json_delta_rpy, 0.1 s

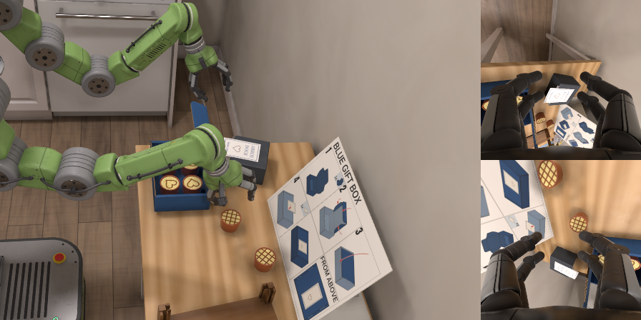R 657 -236 179, 44 17 -88, -90 14 -42, 57, tips 19 -37 146, 18 36 147, -18 37 147, -18 -37 147. L 659 173 180, 44 -17 -88, 90 14 42, 58, tips 19 37 146, 18 -37 146, -18 -37 146, -18 37 146. Base. Camera 360 -1131 1264, 22 67 -71, 98 -16 14

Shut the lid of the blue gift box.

{"right": {"position": {"x": -1.3, "y": 5.1, "z": -0.1}}, "left": {"position": {"x": -1.3, "y": -6.7, "z": -0.1}}}
